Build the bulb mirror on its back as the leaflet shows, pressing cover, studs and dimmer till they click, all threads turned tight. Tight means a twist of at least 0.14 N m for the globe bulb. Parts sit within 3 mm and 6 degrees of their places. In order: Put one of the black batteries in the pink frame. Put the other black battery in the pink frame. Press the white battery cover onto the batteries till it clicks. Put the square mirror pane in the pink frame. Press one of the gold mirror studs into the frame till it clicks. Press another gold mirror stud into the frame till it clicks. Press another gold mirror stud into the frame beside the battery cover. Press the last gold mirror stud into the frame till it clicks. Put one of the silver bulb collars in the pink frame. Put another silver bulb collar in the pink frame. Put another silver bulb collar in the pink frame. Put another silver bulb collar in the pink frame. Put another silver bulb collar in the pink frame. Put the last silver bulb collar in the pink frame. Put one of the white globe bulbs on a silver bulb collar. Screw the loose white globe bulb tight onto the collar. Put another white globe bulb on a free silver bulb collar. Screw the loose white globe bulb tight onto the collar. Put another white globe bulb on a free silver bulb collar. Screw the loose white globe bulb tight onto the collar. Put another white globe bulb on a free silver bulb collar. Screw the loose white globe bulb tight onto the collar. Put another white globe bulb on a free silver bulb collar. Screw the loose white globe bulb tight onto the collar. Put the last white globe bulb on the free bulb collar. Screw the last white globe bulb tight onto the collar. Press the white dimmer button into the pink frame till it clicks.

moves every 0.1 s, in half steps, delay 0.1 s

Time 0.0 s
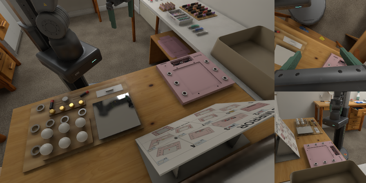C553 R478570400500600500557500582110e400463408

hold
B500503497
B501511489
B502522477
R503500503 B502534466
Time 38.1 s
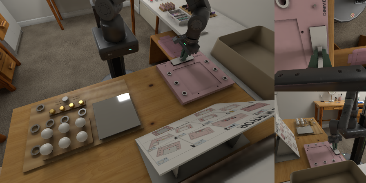C553 R560627403499599513462488592011e523489425

R496504499
R492500497
R494500498499500504500
R496502499497500508500
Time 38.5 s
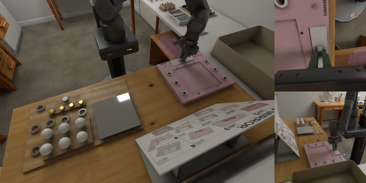C553 R559629402499599513462488592011e523490425

R499502497496500505500
R499502496496500499500
R499502497492500497500
R498504499489500496500
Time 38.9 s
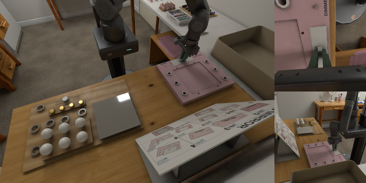C553 R559629402496599510462489592011e524491426

R498508499487500495500
R497508501489500494500
R497510501
R497512501498500499500
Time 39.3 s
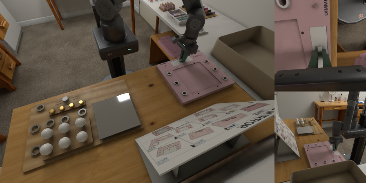C553 R559630402500600501462499593011e524490429

R498518499
R498522499
R498526499
R498530499
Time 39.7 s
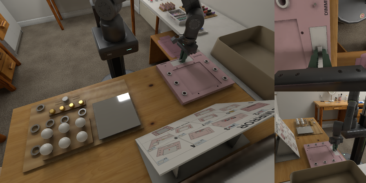C553 R559630402500600500462500593011e525490429

hold
hold
hold
R496518499
R496506499
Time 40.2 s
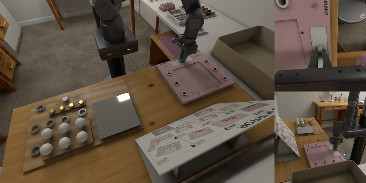C553 R559630402500600500462500593011e525490429

R496500499
R496496499
R496494499
hold
hold
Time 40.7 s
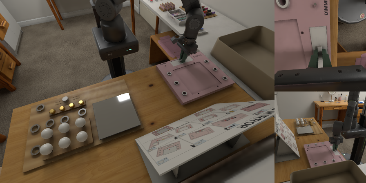C553 R559630402500600500462500593011e524490429

hold
R498496499
R498498499500500500513
hold
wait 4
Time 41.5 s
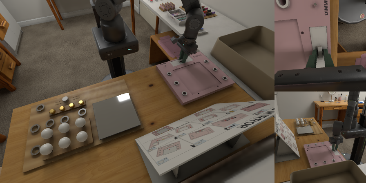C553 R559630402500600500462500593022e524490429

R498496499
R498482499
R494464494498504499497
R478456473492516497500
R457462447487530495496
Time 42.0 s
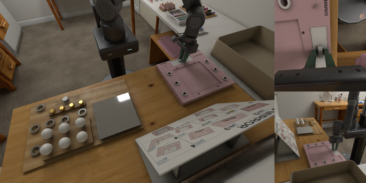C553 R559627401500600499463501593024e522488429

R438474421479546495500
R425480404472556497500
R419486398468560500500
R417490397470562502500
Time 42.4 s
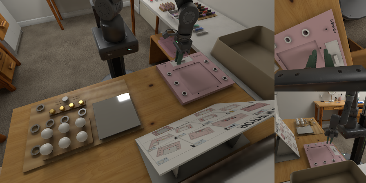C553 R546620385501599484495516599019e513482425

R416492401468564506500
R415494403467564510500
R416496405470564513500
R416496407473564518500
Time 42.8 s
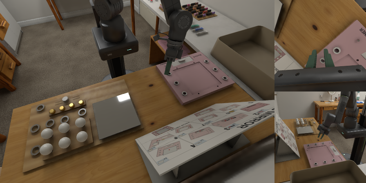C553 R528619364484592465538538584020e510484415

R415496409474564521500
R414496411475562523500
R414500413481560525500
R416508418485554524500
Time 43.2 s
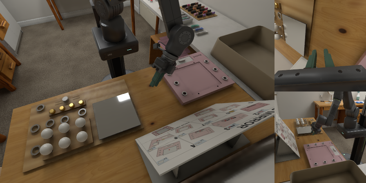C553 R510618344453581464564559549020e511491401

R431522432490536518500
R447532446495520509500
R464530464
R478522478499502502500
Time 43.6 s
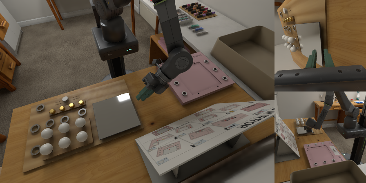C553 R495622328435571475567570525020e510503385

R491512490
hold
hold
hold
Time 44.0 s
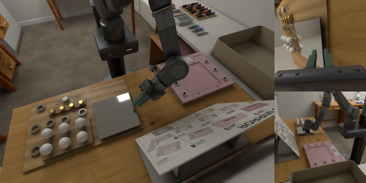C553 R492625325434571475566571525020e510506382

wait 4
R492506499
R484514497
R481520493
R481520493
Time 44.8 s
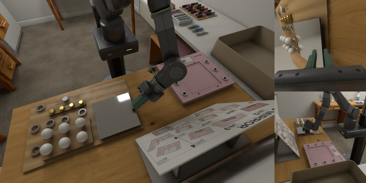C553 R490628324434571475566571525020e510507380

R482518496
R484514497
R486506497
R488498498
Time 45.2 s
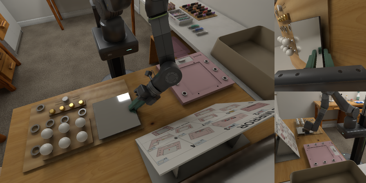C553 R487631323434571475566571525020e508510377

R491494497499500504500
R492492497497500508500
R494488500494500513500
R494484500492500516500
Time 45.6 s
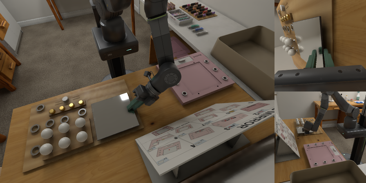C553 R485630322431568475563574524020e508510376

R494480498493500519500
R492480497493500521500
R492482499492500518500
R494484500492500516500
